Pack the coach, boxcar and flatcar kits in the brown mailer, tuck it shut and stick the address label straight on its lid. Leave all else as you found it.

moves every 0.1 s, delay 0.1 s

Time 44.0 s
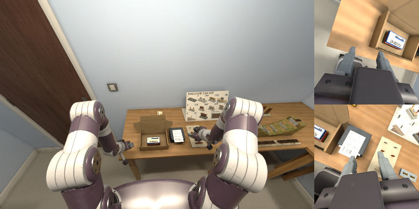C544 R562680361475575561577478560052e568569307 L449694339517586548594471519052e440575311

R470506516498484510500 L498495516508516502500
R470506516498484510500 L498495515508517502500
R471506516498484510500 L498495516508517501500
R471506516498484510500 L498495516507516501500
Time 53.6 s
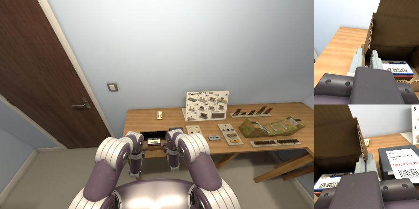C544 R521706369489509599599497511006e524633320 L466705357502516599600508497022e470630314

L501479492487508510500
L501477495487508510500
L501477497487509509500
L502476498488511508500
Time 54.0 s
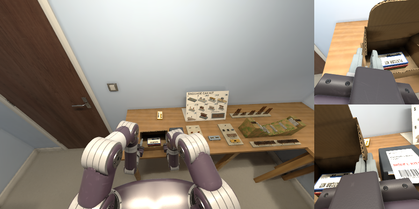C544 R522706369489509599599497511006e524633320 L466696354509537593596520483022e466611316

L502476499488512508500
L502476500488512508500
L503475500488513508500
L504475500489514507500
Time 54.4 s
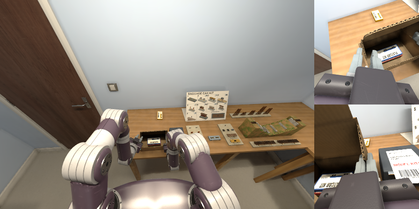C544 R522706369489508599599497511006e524633320 L467686353519554582589526462022e458589315

L505475501489514506500
L507475502490515505500
L509477504490515505500
L512478506490516504540
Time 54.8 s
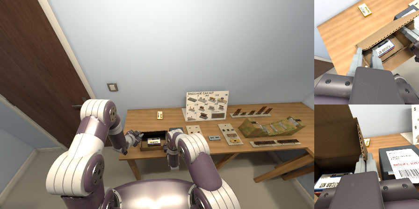C544 R522706369489508599599497511006e524633320 L471675354531569565574525438022e453566305

L515481509491517503540
L516484511492517503530
L518487513492516502500
L519489514492517501500
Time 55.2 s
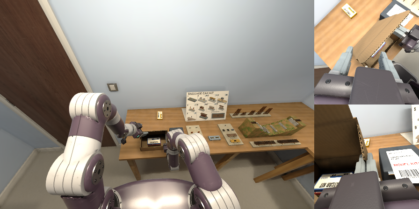C544 R522706369489508599599497511006e524633320 L477669358541577549558519421064e452560304

L520492514493518500500
L520494514494517499500
L520497513494517498500
L520499513494517498500
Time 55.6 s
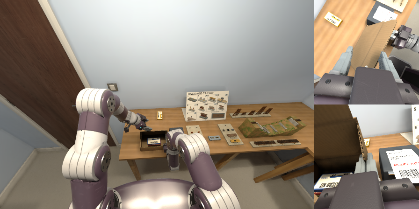C544 R521706369489509599599497511006e524633320 L485666365551581528536510407064e454560309

L520502512495517497500
L518506511495517496500
L513509508497513496500
L509510504498509497500
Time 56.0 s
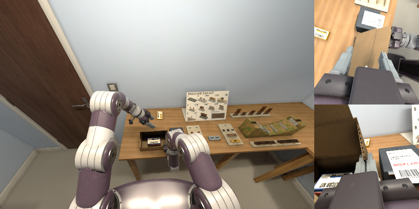C544 R521706369489509599599497511006e524633319 L494669371560580506510500400064e456572319

L505506501499504498500
hold
hold
hold
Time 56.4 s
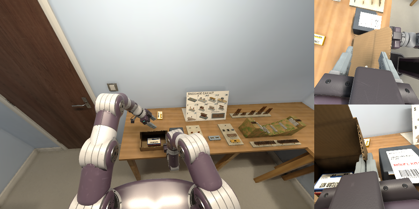C544 R521706369489508599599497511006e524633319 L495671371561579503506499400064e456575321

L500506489501500499500
L501514479502500499500
L501517479
L501518483
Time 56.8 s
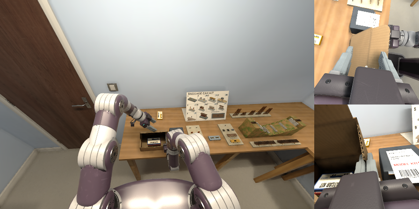C544 R521706369489508599599497511006e524634319 L495675365562578505506501400063e456575321

L500521488
L500522492
L500521497
L500519500
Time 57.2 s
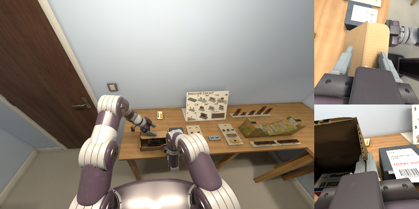C544 R521706369489508599599497511006e524634320 L495684362562578504506500400064e457579323

L500517503
L499515505500500501496
L499512505
L500509505502500501493
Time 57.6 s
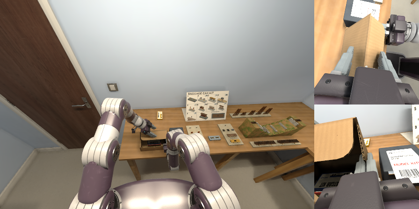C544 R521706369489509599599497511006e524633320 L495689364562578503506499400060e457584325

L500508504504500501500
L500506502506500500492
L500504502509500500500
L500504502511500501490
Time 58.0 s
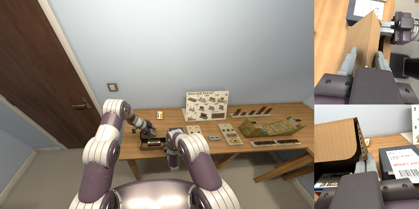C544 R522706369489508599599497511006e524633319 L495692365562578508506506400046e457586326

L500503503512500502500
L500502501511500502500
L500501501507500501500
hold
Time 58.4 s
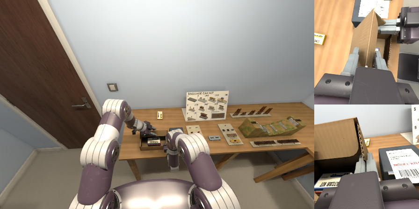C544 R521706369489508599599497511006e524633320 L495693367561576521505522403037e457585325

hold
R500499499500500500514 L500500500500500500490
R500499499500500500512 L500500500500500500490
L500501498500500500495
